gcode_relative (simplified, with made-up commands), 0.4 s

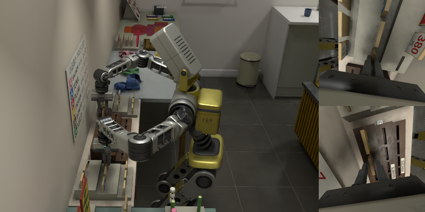R 492 -51 130, 0 0 -100, -98 -20 0, 26. L 362 295 74, 0 0 -100, 98 20 0, 7. Base. Camera -84 1521 1115, 15 -85 -50, -98 -18 3

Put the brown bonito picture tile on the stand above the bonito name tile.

T1 G91 G1 X5.3 Y-13.6 Z41.1
T2 G91 G1 X10.1 Y-17.4 Z58.8 A0.0 B0.0 C0.0 S0.0
